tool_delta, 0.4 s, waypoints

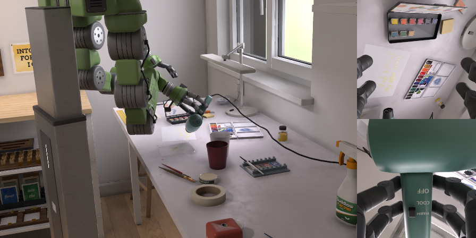R 74 496 1859, 82 56 -15, -19 50 84, 29, tips 18 -22 146, 18 23 146, -18 23 146, -18 -22 146. L -91 441 2214, 51 86 -2, 79 -45 42, 109, tips 19 63 147, 18 -62 147, -18 -63 146, -18 63 147. Base. Camera 649, -1 27 96, 100 5 0

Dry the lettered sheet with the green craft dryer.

R494510497500500500485t500532484i501453471m501453470r501545472 L500500500500500500501t500500500i500500500m500500500r500500500 B500500500
